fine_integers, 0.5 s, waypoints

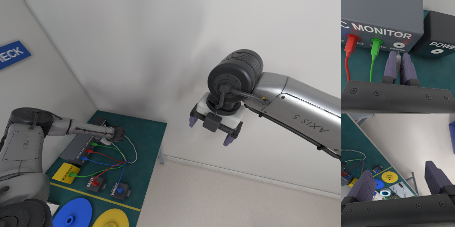R 444 62 453, 0 0 -100, 0 -100 0, 94. L 281 618 64, -31 78 -54, 93 38 1, 11. Base. Camera 223 45 749, 53 37 -76, 58 -82 0
44438,6221,45270,-31413,0,-2,9400,28109,61803,6353,-12399,-18513,-6816,1110,0,0,0

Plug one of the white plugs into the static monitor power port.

44447,6219,45270,-31411,8,-5,9400,27624,62911,6347,-12439,-18499,-6844,11,-1,0,-2
